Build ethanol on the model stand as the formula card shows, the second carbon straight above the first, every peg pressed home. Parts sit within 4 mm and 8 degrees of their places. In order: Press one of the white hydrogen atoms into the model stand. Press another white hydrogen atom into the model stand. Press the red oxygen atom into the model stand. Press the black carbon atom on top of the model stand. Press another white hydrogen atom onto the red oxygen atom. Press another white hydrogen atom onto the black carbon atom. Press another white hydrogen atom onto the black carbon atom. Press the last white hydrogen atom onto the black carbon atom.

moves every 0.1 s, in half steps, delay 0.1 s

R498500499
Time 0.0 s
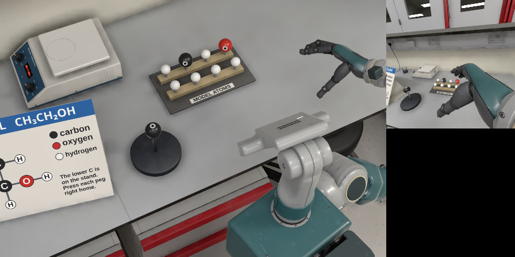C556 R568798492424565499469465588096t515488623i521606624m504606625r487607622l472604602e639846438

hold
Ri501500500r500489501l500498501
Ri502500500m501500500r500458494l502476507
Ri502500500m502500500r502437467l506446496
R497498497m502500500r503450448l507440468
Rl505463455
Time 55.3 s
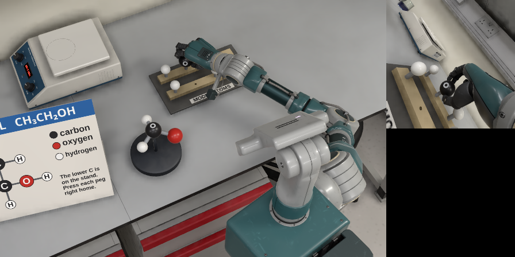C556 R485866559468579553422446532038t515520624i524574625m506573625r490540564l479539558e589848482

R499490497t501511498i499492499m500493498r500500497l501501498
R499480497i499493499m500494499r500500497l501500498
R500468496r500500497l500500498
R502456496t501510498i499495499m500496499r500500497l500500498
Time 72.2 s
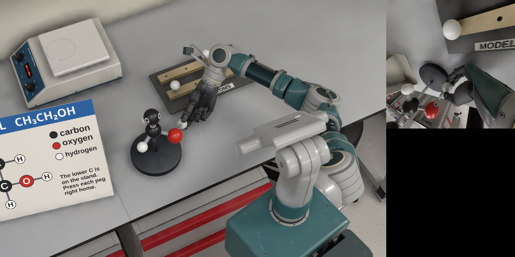C556 R484868502457510411487598517022t515528625i524567625m506565625r490542557l478542551e577836491

R499494478492500503500t503518495i498491498m500492497
R498492475i498490497r500501499l501500500e506500501
R497490481t502519494m500491497l500501499
R498490486t501517495m500492497
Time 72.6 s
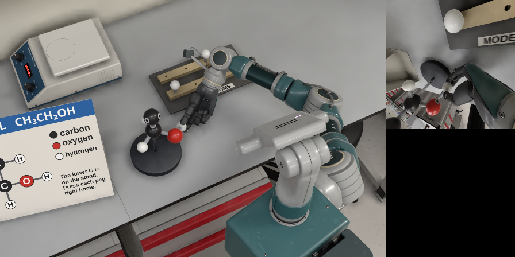C556 R484867498456506410485598514021t516529625i523566625m506564625r490543557l479542552e579836491

R497492488t501520494i499489497m499491497
R498490486t503530488i498484495m499487494
R498490486t502528489i498485495
R498492486m500488495
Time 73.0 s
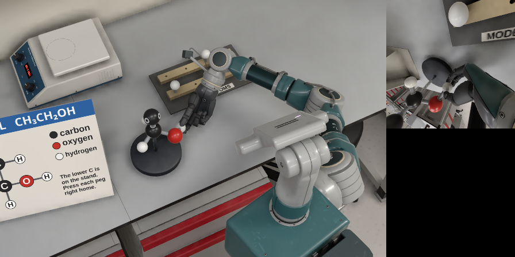C556 R483865496456506410485598514020t516530624i524566625m506563625r490543556l478542551e580836491

R497494488i498484495
R497490483t502523492i498487496m500490496
R495486478
R493484477t502523492i498485496m500488495
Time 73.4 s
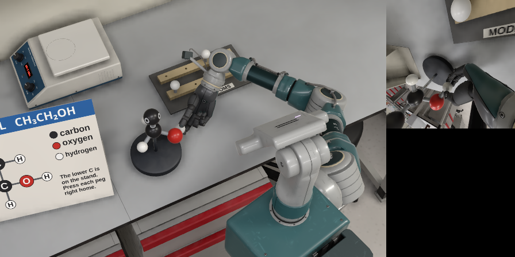C556 R483864495456507410486598514020t516531624i524567625m506565625r490543556l478542551e581836491

Rt502525491i498482495m499485494
R494488484499498502500t503528489i497480494m499483493
R493492490t503529488i497479493m499482492
R494496499t504528488
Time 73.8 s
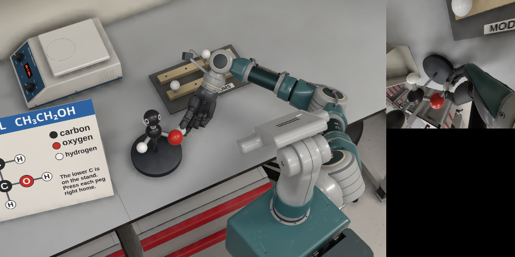C556 R483864493457507410486598514019t515532624i524567626m505565625r490543556l478542551e582836491

R495500506
R497504512
R499508517
Rt506531487i497483494m501485493
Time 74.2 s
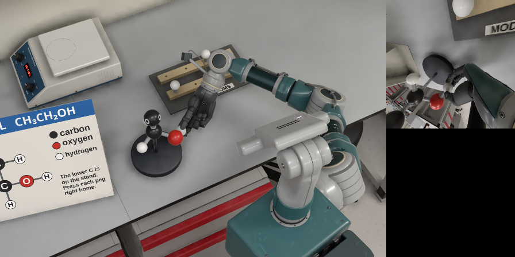C556 R483865494458506410485598513019t514529624i524564625m505563625r490543556l478542551e580836490

R498504514
hold
Rt506534486i497486495m500487494
hold
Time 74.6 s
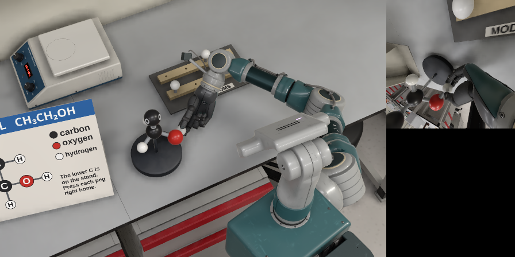C556 R483865494458505409485598513019t514528625i524563625m505562625r490543556l478542551e579837490

Rt503518495i498493498m500493497
Rt501500500i501500500m501500500
Rt500499500i501501500m500501500
Rt501499500i501502500m500502500
Rt500498500i500503500m500503500
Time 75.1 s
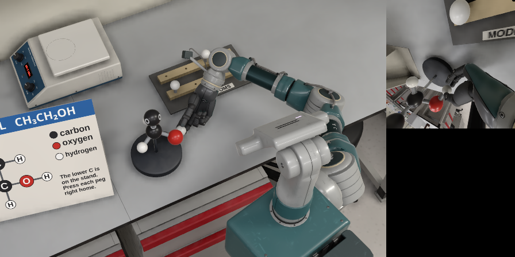C556 R483866497457506410485598513022t514527625i525564625m505563625r490543556l478542551e579836491

Rt500497500i500503500m500503500
R502498495t500494499i500506500m500506500r500498503l500498502
Rt501496499i499505500r500498504l500499503
Rt501498500m501504500r500498507l501498505
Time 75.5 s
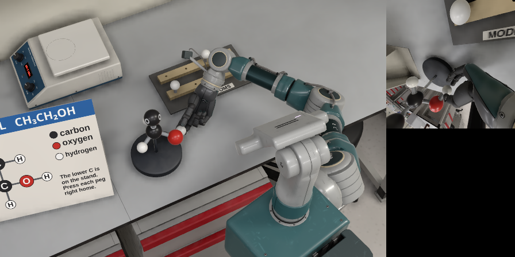C556 R483865496457506410485598514032t514522624i524570625m506569625r490541559l478541553e580836491

Rl500499504
R501500503t500496500i500505500m500505500r500500504l500500503
R506502511m500505500r500500502l500500502
R510504522502500501500t500497500r500500502
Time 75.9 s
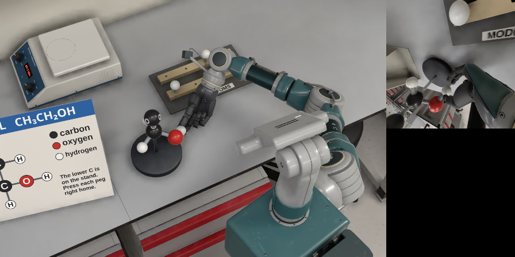C556 R484866497457506410485598513040t515519624i524574625m506574625r490541565l478540557e579836491

R513504530504498502500l501500501
R510502526513492506500l501500501
R504498520525482513500
R501496512534476517500l500499501
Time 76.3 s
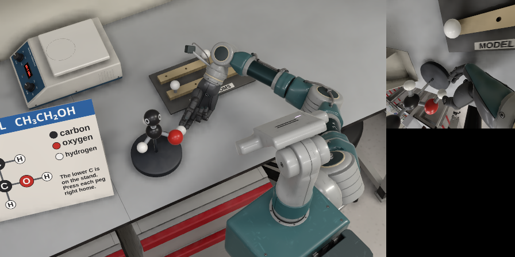C556 R486867503462511408480596520043t515518624i524575625m506576625r490540566l479540559e578835491

R500492511540472523500
R501488512542472523500
R501486513543472526500
R500484515543472526500
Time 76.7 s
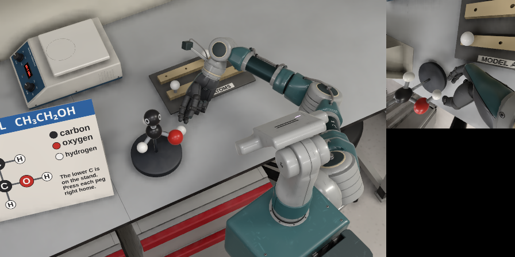C556 R487866506476532408459582539043t515518624i524575625m506576625r490540566l478539559e578833492

R499482517543474526500
R499478517544474524500e513484506
R499478517544476524500e517484506
R498476519545476527500
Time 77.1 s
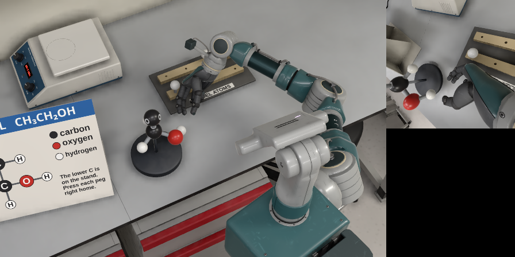C556 R487863511485555418438559551043t515518624i524575625m506576625r490540566l478539559e581830493

R499476522545476527500
R497474521545478527500
R497474521545480527500
R497474521545480527500
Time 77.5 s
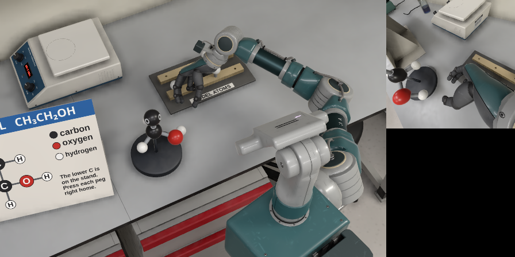C556 R486859516485575436421530554043t515518624i524575625m506576625r490540566l478539559e585829493

R497474521548480526500
R495474520548482524500
R495478520548484524500
R495478522548484524500
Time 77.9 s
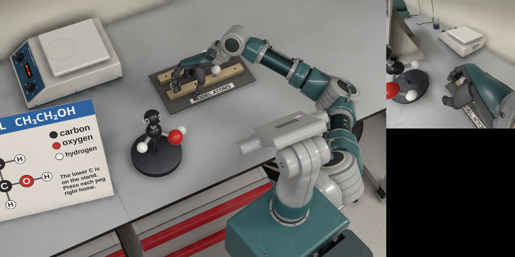C556 R485855522477589461412498547043t515518624i524575625m506576625r490540566l478539559e590830492

R495480522548486524500
R494484519551486523500e528504491
R494488517552488521500
R494494517553490519500
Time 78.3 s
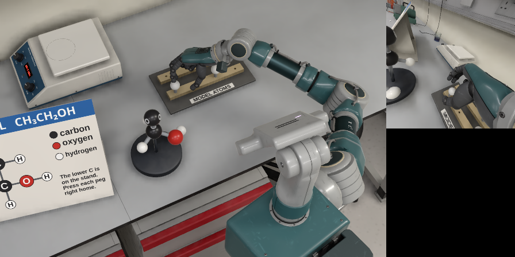C556 R484852528465593490410470532043t515518624i524575625m506576625r490540566l478539559e595831490

R493498516552492517500
R492504512548492515500
R492508507545494512500
R494512504538496508500
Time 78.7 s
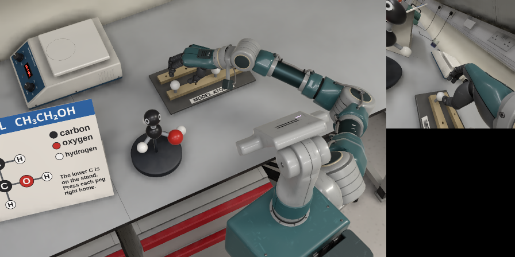C556 R482852532455588519413453514043t515518624i524575625m506576625r490540566l478539559e599834488

R495514502532496506500
R496514500524498504500
R496512498519498502500
R499506497513498501500
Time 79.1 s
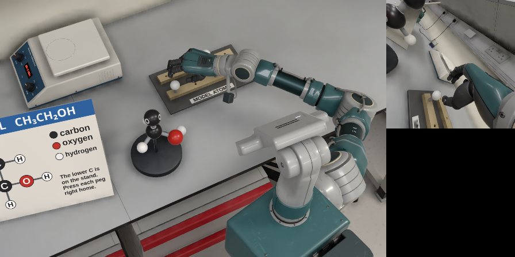C556 R481855534452581533414448503043t515518624i524575625m506576625r490540566l478539559e600836486

R500504496506500501500
hold
hold
hold
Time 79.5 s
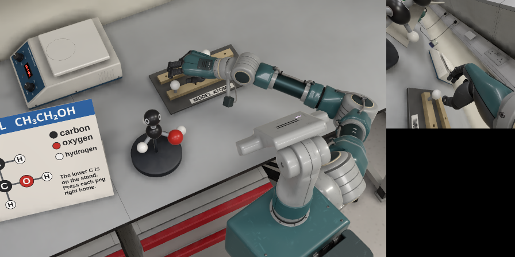C556 R481856534452580536415448501043t515518624i524575625m506576625r490540566l478539559e601837486

R494522504
R487544509
R484556510
R488546508t500503500i500498500m500498500
R491536505t500505500i500496500m500495500
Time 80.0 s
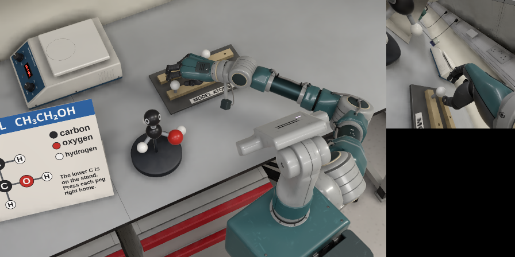C556 R479864536452580535414448501043t515518624i524575625m506576625r490540566l478539559e597840485

R493524501t500505500i500496500
R496514498t500505500i500496500m500495500
Rt500504500i500496500m500495500
Rt500504500i500496500m500495500
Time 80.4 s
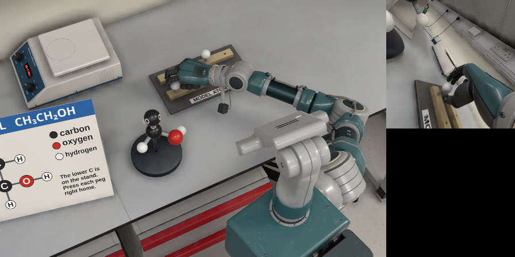C556 R478869537452580536415448501031t515524624i524570625m506570625r490540566l478539559e596841485

Rt500504500i500496500m500495500
Rt500504500i500496500m500495500
Rt500500499i500496500m500501500
Rt500504499i499499500m500499499
R499498497t501509498i499498499m500497498r500500498l501501498
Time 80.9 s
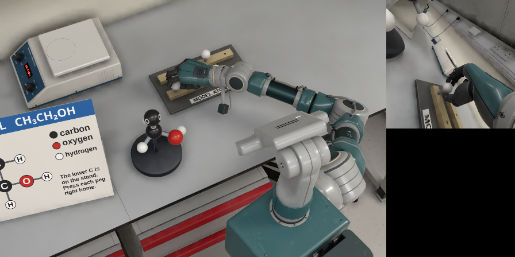C556 R478868537452580536415448501025t515526624i524566626m506566625r490540566l478539559e596841485

R499490497m500496499r500500497
R500480496i500496499l501501497
R500466496m500496499r500500497
R500458496r500500497l500500498
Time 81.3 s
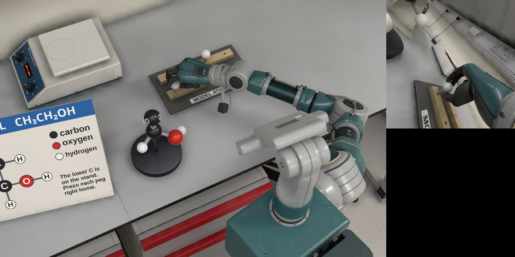C556 R478866537452580535415448501023t515528624i524567625m506565625r490540563l479540557e596840485

R498448495i499496499l500500498
R500444496r500500497l500500498
R499462497
R499482497t500507498r500501497l500501498
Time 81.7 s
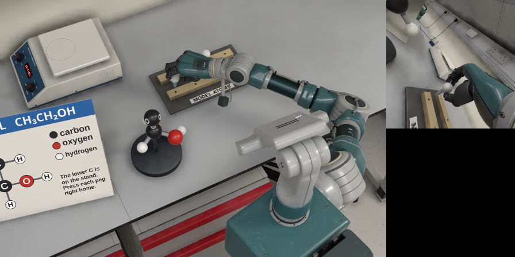C556 R478857537452580536415448501023t515528624i524567625m506565625r490540560l479540554e596837487

hold
hold
R486472483506490492500
R472444465512480483500t500506499i500497499m500497499r500501499l500500499
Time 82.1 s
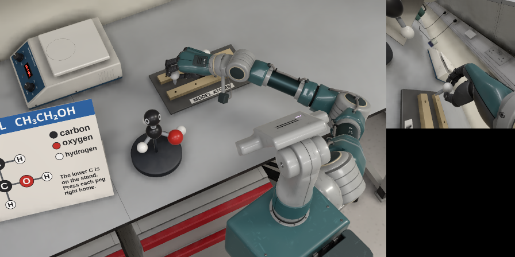C556 R478856537452580536414448501023t515528624i524567625m506565625r490541558l478541552e596837487

R457418450517470477500
R451416438519466471500r500501500
R445410423522462466500l501500500
R440412409524462462500
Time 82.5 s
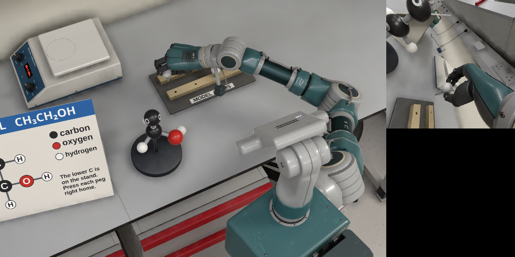C556 R469841527459584536409465478023t515528624i524566625m506565625r490542557l478541552e584828494

R439420398526462461500e402430528
R440432390526464461500e397428519
R441444382528466462500e393430509
R444456376528468462500e389434498
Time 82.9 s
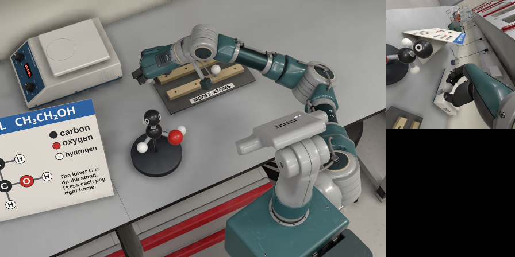C556 R458826507472586543413496451023t515528624i524566625m506565625r490542557l479541552e564814498

R447470369531470461500
R454484368532474464500
R464498374532480468500
R476508388531486470500
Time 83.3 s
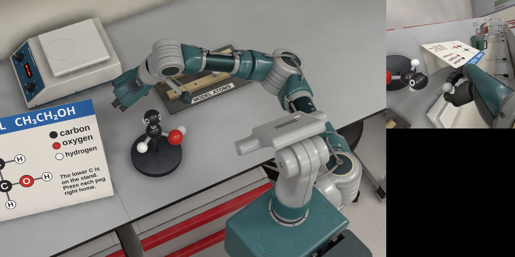C556 R448820483483581557427529438023t515528624i524566625m506565625r490542557l479541552e542802494

R488518409529492474500
R500524428527498479500
R512528453521504483500
R519524473517506486500
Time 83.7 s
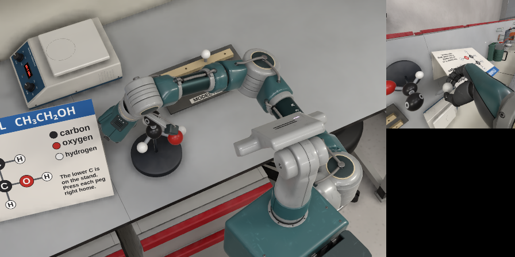C556 R447824466493569572437553443023t515528624i524566625m506565625r490542557l479541552e529797488

R519520491513508491500
R516514498509506495500
R511506500503504497500
hold
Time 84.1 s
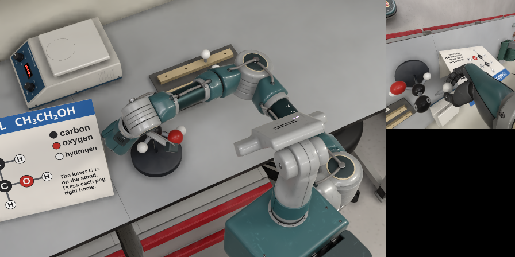C556 R451827465501563577438561451023t515528624i524566625m506565625r490542557l479541552e528796487

hold
Rt501507499
hold
R504500502t502513497i499494499m499494498l500500501
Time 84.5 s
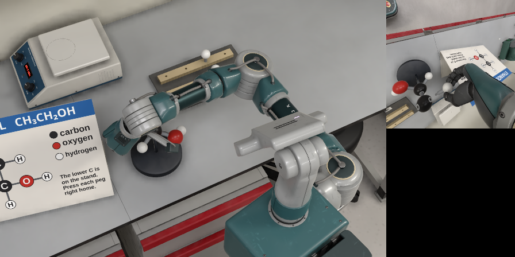C556 R451827466501564577438561451023t515528625i524566625m506565625r490542557l479541552e528796487

R509500509503498499500t503520493i498490497m499490496
R514500513t502520493l500501500
R512502512t502519494i498489497m500490496r500501499
R509504509t501515496i499490498m500492498l500500499
